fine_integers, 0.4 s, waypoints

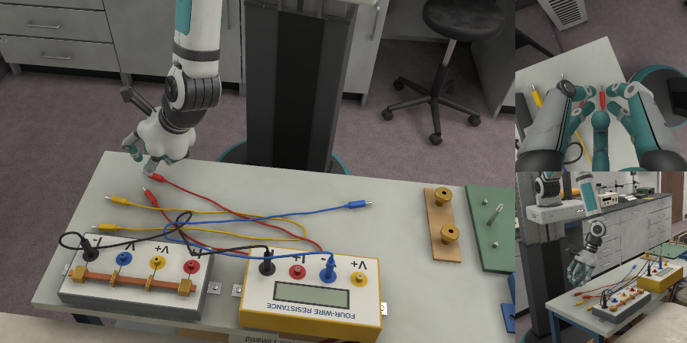R 524 -121 67, -6 -48 -88, -46 79 -40, 28, tips 0 -26 146, 25 -9 147, 11 15 147, 12 -17 93, -18 -6 146. Base. Camera 1047 287 739, -63 -22 -75, -34 94 1
52440,-12110,6694,6694,-28095,6935,2778,0,-2629,14622,2511,-856,14691,1091,1466,14684,1207,-1732,9336,-1752,-566,14635,0,0,0

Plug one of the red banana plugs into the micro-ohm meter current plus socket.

52273,-12163,1501,7344,-27672,7096,2786,0,-2636,14623,2571,-867,14664,991,1649,14696,1208,-1739,9310,-1805,-516,14747,-18,0,0
